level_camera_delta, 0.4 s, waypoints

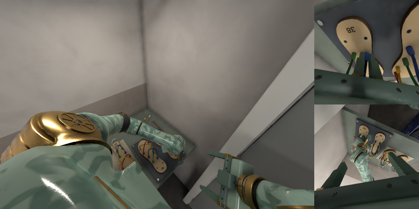R 175 401 136, -31 76 57, -37 46 -81, 100. L 72 666 358, -10 91 39, -97 0 -24, 11. Base. Head 46 39. Camera 707, 0 63 78, 100 0 0

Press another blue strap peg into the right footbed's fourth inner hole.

R500500501500500501500 L500515501500500500489 B500500500
